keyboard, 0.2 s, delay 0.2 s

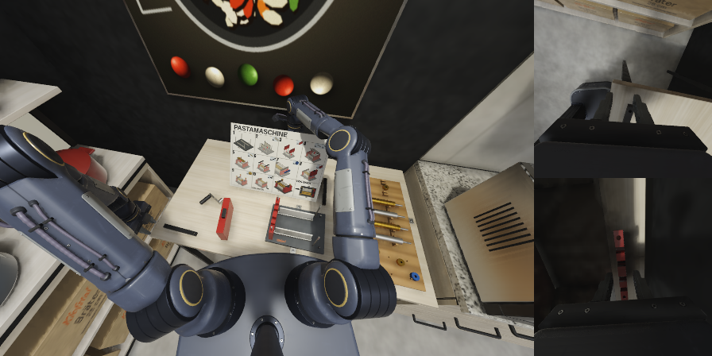R 121 634 639, 0 100 0, 21 0 98, 36. L -471 699 249, 0 100 0, 10 0 100, 36. Base. Head -3 55. Camera 1595, 0 82 57, 100 0 0

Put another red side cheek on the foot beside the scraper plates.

R> a2 f12 s1
